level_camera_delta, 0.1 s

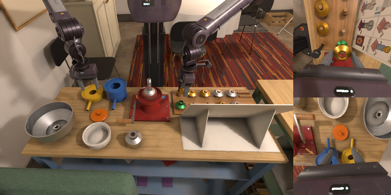R -301 523 608, 0 100 0, -100 0 -6, 60. L 170 562 613, 0 100 -1, -4 -1 -100, 57. Base. Camera 691, -3 70 71, 100 4 0

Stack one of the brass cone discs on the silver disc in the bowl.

R500500500 L450466502501500499497 B500500500
